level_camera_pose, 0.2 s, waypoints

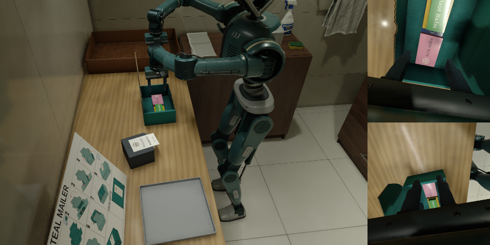R -130 777 1426, 1 100 -4, 98 0 20, 30. L -123 877 1270, -1 100 0, -98 0 -19, 64. Base. Camera 986, 1 66 75, 100 -1 0
R467694606501600496598500520030 L469719567499600500402500481064 B500500500

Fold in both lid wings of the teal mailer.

R464689596501600493598500520030 L473710556499600502402499480061
